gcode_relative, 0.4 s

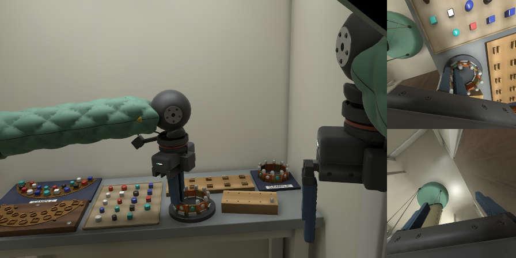R 354 -413 1017, 0 0 -100, 0 -100 0, 110. L 661 -83 871, 0 0 -100, 97 -25 0, 8. Base. Camera -13 -324 1256, 92 26 -30, 26 -96 -6

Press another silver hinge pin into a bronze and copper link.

T1 G91 G1 X0.4 Y-0.1 Z-0.2
T2 G91 G1 X-0.2 Y-0.9 Z2.5 A0.0 B0.0 C0.0 S23.5
